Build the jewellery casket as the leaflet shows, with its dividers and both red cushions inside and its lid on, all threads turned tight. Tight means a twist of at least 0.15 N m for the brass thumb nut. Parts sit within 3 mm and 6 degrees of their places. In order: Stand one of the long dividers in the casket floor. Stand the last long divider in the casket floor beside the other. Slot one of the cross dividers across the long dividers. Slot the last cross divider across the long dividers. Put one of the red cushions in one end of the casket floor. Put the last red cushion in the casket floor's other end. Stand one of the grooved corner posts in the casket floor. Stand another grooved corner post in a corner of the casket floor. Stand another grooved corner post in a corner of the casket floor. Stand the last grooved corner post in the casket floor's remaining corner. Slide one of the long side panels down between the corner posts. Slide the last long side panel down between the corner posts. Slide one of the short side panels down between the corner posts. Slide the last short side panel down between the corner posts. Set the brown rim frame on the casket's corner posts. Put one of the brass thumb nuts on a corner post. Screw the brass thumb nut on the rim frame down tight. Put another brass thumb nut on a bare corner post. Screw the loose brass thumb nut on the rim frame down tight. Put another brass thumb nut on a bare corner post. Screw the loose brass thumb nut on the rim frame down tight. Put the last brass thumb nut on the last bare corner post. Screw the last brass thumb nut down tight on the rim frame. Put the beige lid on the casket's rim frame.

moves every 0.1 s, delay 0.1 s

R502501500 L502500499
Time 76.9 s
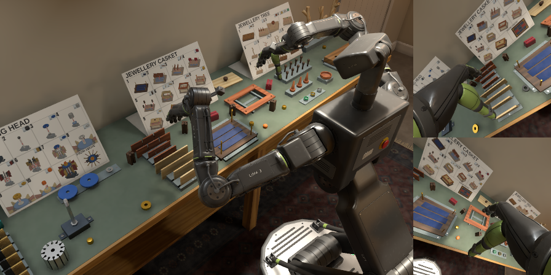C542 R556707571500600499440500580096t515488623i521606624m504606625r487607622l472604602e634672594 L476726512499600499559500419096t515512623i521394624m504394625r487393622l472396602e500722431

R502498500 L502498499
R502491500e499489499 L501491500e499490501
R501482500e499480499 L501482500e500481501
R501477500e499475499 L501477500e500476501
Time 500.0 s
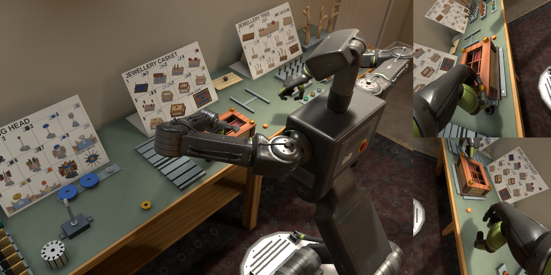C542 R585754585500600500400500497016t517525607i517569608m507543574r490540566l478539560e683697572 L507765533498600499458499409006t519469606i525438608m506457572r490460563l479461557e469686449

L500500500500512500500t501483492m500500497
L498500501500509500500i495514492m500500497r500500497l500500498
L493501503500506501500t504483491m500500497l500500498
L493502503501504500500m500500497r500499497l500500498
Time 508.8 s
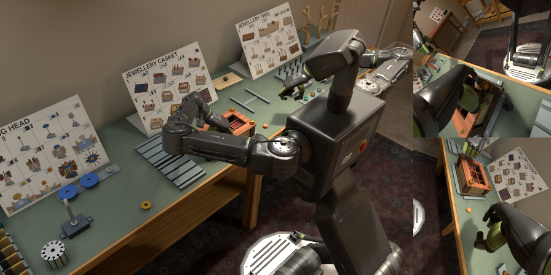C542 R586754586500600500400500497016t517525607i517569608m507543574r490540566l478539560e683698572 L506765535498600500400498492004t520464606i517435608m506455563r489457556l478458551e472699465

L500502495499504500500
L500502495499505500500
L500502495500505500500
L500501495500504500500
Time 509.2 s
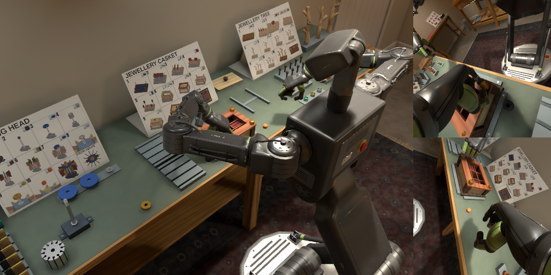C542 R586754586500600500400500497016t517525607i517569608m507543574r490540566l478539560e683698572 L506765535498600500400498496003t519464605i517436608m506455563r489457556l478458551e472700466

L499501494499504501500t500488493i504517490
L499502494499504501500
L499502493499505500500t502488493i502516491
L499500498501499500500i496514492
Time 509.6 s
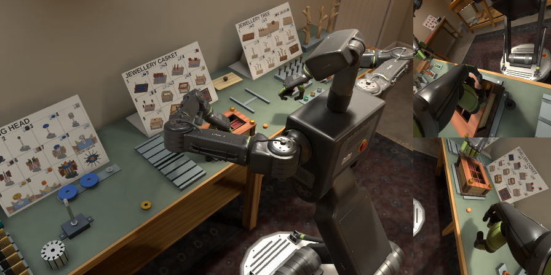C542 R586754586500600500400500497016t517525607i517569608m507543574r490540566l478539560e683698572 L507765535498600499400498502000t516456600i524442606m506455563r489457556l478458551e473700468

Lt504494499i497511494
Li500512494
L495502496t503495499i502515492
Lt502494497
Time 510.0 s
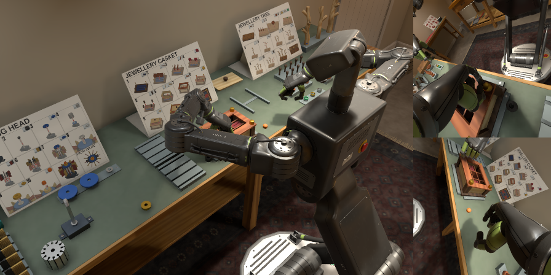C542 R586754586500600500400500497016t517525607i517569608m507543574r490540566l478539560e683698572 L508764536498600501400498499000t518453601i525443607m506455563r489457556l478458551e473700467

Lt502492496i497514492
Lt504493497i503516491
Lt504492496
Li504517490
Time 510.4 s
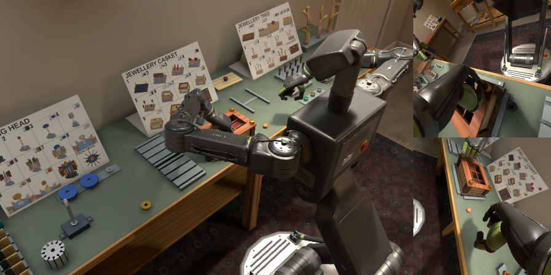C542 R586754585500600500400500497016t517525607i517569608m507543574r490540566l478539560e683698572 L508764536498600501400498499000t516452601i518442608m506455563r489457556l478458551e473700467

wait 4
L499501499
hold
Lt504491495
hold
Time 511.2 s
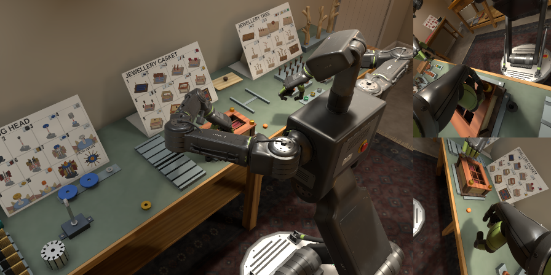C542 R585754585500600500400500497016t517525607i517569608m507543574r490540566l478539560e682698572 L508764536498600500400498499000t516453602i518443608m506455563r489457556l478458551e473700468

L500501499
Li504517489
Lt504490494
Lt504489493
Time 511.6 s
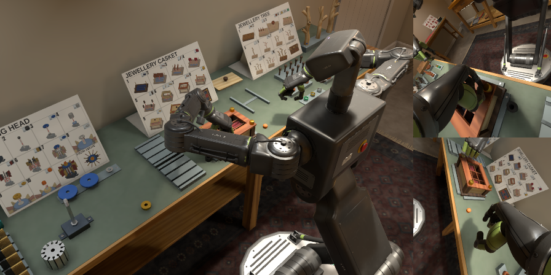C542 R585754585500600500400500497016t517525607i517569608m507543574r490540566l478539560e683698572 L508764536498600500400498499000t516454603i519444608m506455563r489457556l478458551e473700468

L500501499
Lt504490493
Li504514490
Lt504489492
Lt504490492
L500500498t503495495i503508494m500500502r500501501l500501501
Lt501509500i500495499m500500504r500502504l501501504
Lt500520503i498484501m500500508r500501506l500501505
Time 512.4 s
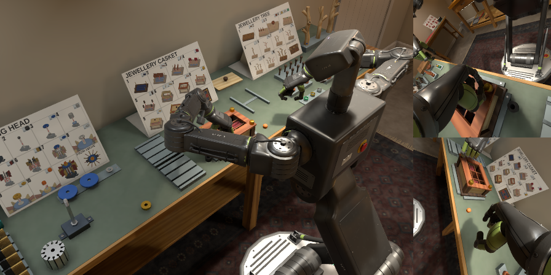C542 R586754586500600500400500497016t517525607i517569608m507543574r490540566l478539560e683698572 L509764537498600501400498499000t518456603i524445607m506455565r490458557l478459552e473700468

Lt499522503i494481501m500502508r500502508l501502507
Lt500516503i496487501m500501507
Li498496500
Li499501500r500500502
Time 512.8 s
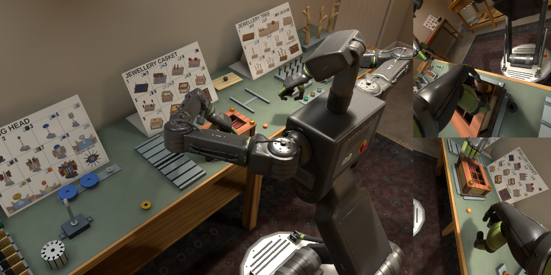C542 R585754585500600500400500497016t517525607i517569608m507543574r490540566l478539560e683698572 L508763535498600501400498499020t517477606i517428608m506457574r490460565l479461559e473700468

Lt500499500
Lt500499500
Li500501500
hold
hold
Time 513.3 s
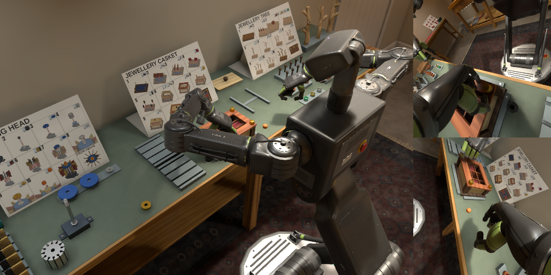C542 R585754585500600500400500497016t517525607i517569608m507543574r490540566l478539560e683698572 L508763536498600501400498499018t517476606i517430608m506456574r490460566l479461559e473700468

Lt500499500i500501500
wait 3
L496504494
L492506489
L493506488
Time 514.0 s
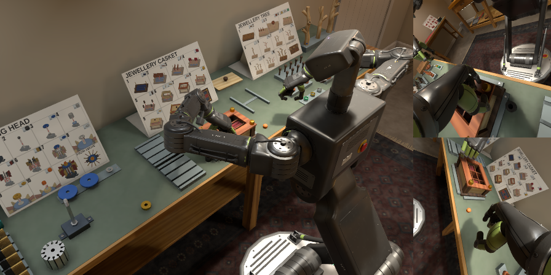C542 R586754585500600500400500497016t517525607i517569608m507543574r490540566l478539560e683698572 L507765534498600500400498499017t517476606i517430608m506456574r490460566l479461559e472700466

L497504490500498500500
L499502494500489500500
L499501497500477500500
L499501499501463500500e492490470
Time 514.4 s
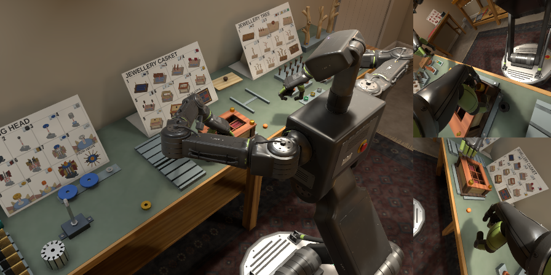C542 R586754585500600500400500497016t517525607i517569608m507543574r490540566l478539560e683698572 L506765531498600500402498482017t517476606i517430608m506456574r490460566l479461559e470700460

L499501499501455500500
L499500499501457499500e496480473
L499501499502462499500
L500501499501466500500i500501500e501472491
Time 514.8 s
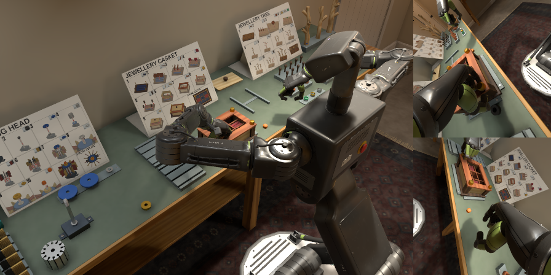C542 R586754585500600500400500497016t517525607i517569608m507543574r490540566l478539560e683699572 L506766532498600500431498428017t517476606i517430608m506456574r490460566l479461559e469693448

L501501499500470500500
L501501499500473499500e502483499
L501501498501474499500e499501492
L501500498501474500500
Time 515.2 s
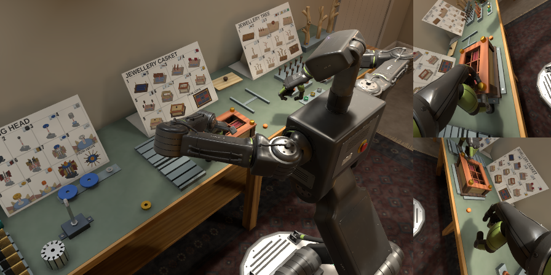C542 R585754585500600500400500497016t517525607i517569608m507543574r490540566l478539560e683698572 L506766531498600500471499404017t517475606i517431608m506456574r490460566l479461559e469687447

L500501498500470500500
L499501499500465500500
L500501500501461500500
L500501500501456500500i500499500e502515522
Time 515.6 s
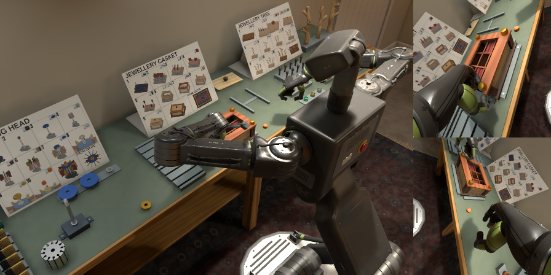C542 R585754585500600500400500497016t517525607i517569608m507543574r490540566l478539560e683698572 L506766531498600500516500401017t517476606i517431608m506456574r490460566l479461559e468695447

L500501500501451501500
L500501500501449501500e509512545
L500501500500451500500
L500501499500460500500
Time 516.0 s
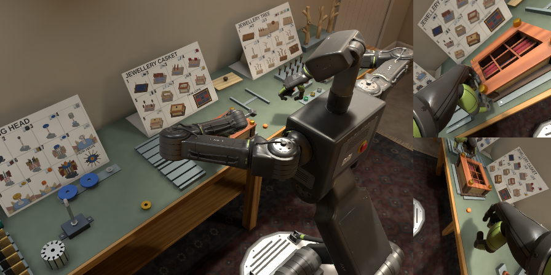C542 R586754585500600500400500497016t517525607i517569608m507543574r490540566l478539560e683698572 L505765532499600501577502437017t517475606i517430608m506456574r490460566l479461559e471701463

L501501498500471501500e510505528
L500501498499485501500
hold
hold
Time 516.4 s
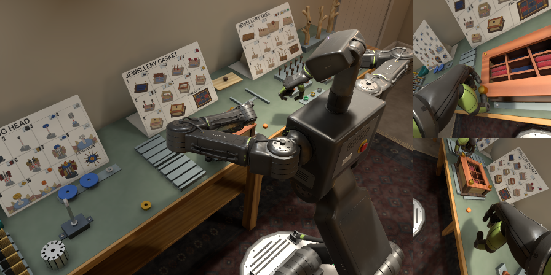C542 R586754585500600500400500497016t517525607i517569608m507543574r490540566l478539560e683698572 L506765531498600500591502459017t517476606i517430608m506456574r490460566l479461559e474703471

L500501499500500500500
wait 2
L502500499t500497500i500502500
L504499500t501495500i501505500
hold
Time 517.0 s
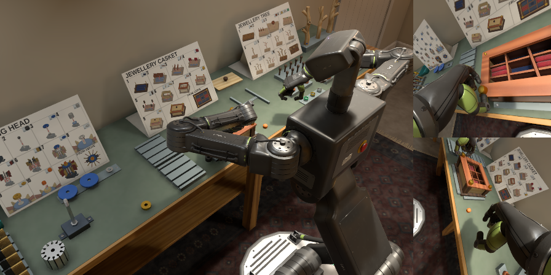C542 R585754585500600500400500497016t517525607i517569608m507543574r490540566l478539560e683698572 L506765532498600500591502460014t517473607i517432608m506456574r490460566l479461559e475703472

L501500499i501505500
Lt500503500i500505500
Li500505500
Lt500501500i500501500
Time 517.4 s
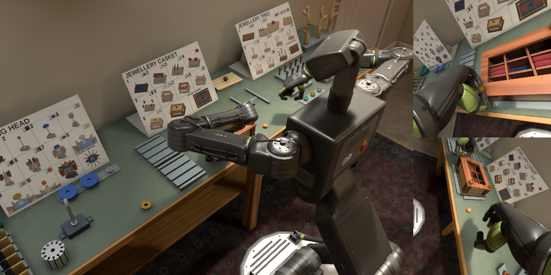C542 R586754585500600500400500497016t517525607i517569608m507543574r490540566l478539560e683698572 L507765532498600500591502460011t517473607i518437608m506456574r490460566l479461559e475703472

Lt500493498i501505497m500500499r500500498l500500499
Lt501486495i502511494m500500497r500500497l501500497
Lt502483492i503514491
L500501499500501500500t502485493i503514492m500500497r500500497l501499497
